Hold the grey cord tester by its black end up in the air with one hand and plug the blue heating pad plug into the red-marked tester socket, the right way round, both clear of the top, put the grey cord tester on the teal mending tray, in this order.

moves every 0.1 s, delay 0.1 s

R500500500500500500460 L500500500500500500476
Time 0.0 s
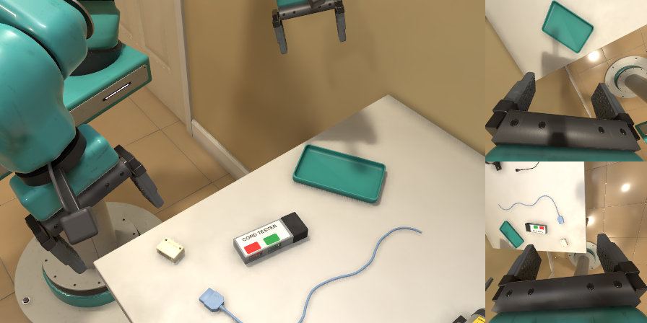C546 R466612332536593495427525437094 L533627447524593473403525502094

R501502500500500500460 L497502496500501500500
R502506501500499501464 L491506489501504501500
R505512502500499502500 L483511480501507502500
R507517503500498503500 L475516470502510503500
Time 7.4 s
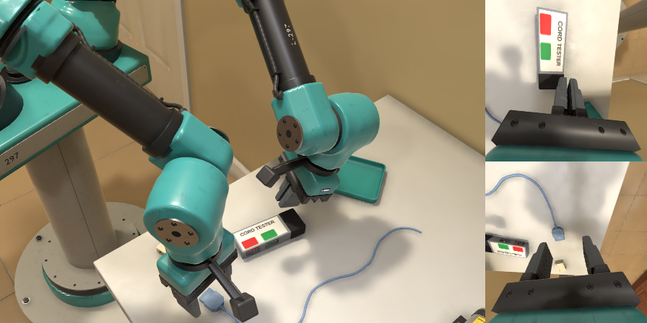C546 R487662341506600501434505425052 L521670391464593502464485592000

L501501498500500497540
L501503496500499493540
L502504493500498488540
L503505492500497484540
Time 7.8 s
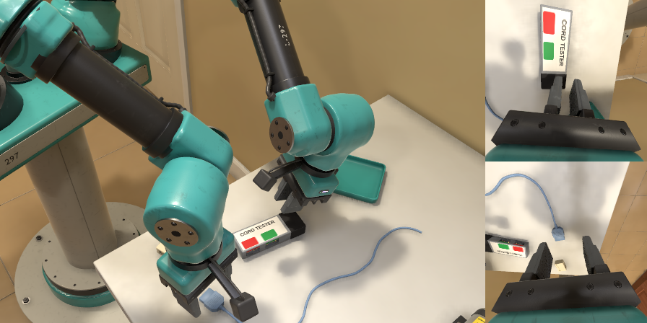C546 R487662341506600501434505425052 L521671389471596502462487592021

L503505491499496482540
L503506493499497484536
L501505494500498488500
L501503497500499492500
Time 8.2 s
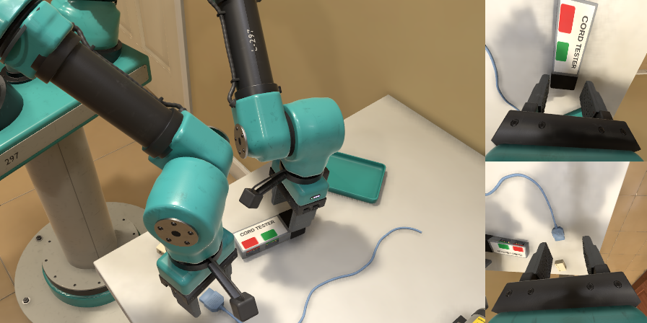C546 R487662341506600501434505425052 L522673386494600500457497590057

L501502499
L500501499499500498500
L500500500
hold
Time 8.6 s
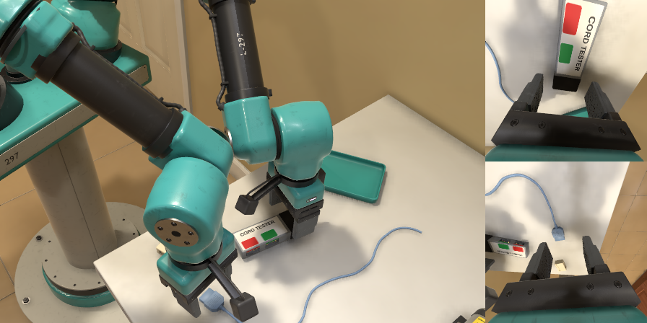C546 R487661341506600501434505425052 L523674385500600500456500590071

L500500500
hold
L500503500
L501508501
L501513501
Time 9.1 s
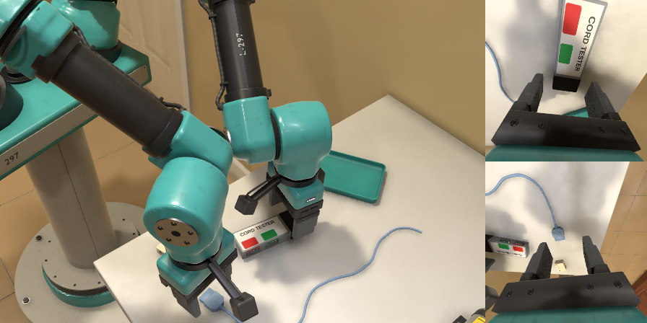C546 R487661341506600501434505425052 L523674385500600499456501590071

L500516500
L500515500
L500510500
L500506500
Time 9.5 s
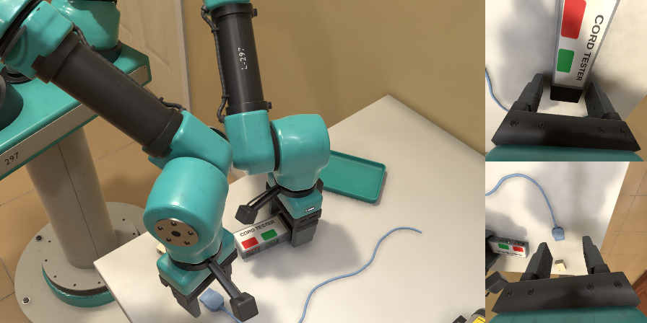C546 R487662341506600501434505425052 L523681386500600500456500590071

hold
hold
L500500500501500500460
L500500500501500500460
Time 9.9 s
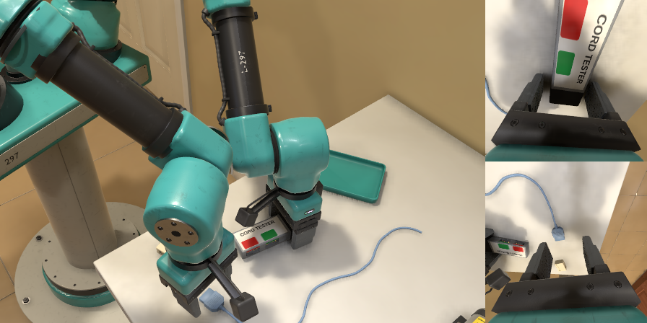C546 R487662341506600501434505425052 L523682386500600500456500590071

L500500500500500500460
L500500500500500500460
L500500500500500500460
L500500500500500500490
